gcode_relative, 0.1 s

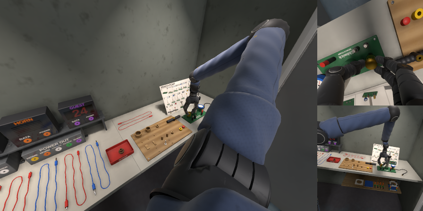R 313 -959 63, 1 0 -100, 74 67 0, 23, tips 0 -23 176, 15 23 178, -15 22 178. Base. Head -57 33. Camera 100 -86 701, 45 -70 -55, -84 -54 0

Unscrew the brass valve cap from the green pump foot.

G91 G1 X-0.6 Y0.1 Z-0.8 A-0.3 B-0.3 C-0.6 S8.0
M100 (thumb) 0.0 -2.7 1.1
M100 (index) 0.0 2.6 1.0
M100 (middle) 0.0 2.0 0.1
